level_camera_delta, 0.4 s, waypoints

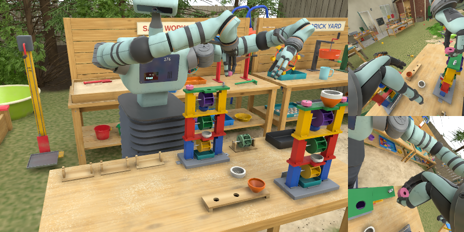R 208 217 1008, 0 100 0, 50 0 87, 21, tips 12 23 104, 18 57 105, 4 56 105. L 374 213 1000, -49 87 10, 21 0 98, 81, tips 13 10 103, 18 -89 104, 3 -90 105. Base. Camera 594, 0 37 93, 100 -1 0

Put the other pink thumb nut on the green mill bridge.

R491519521500498500485t503525491i499483494m500493498 L499500499 B500500500
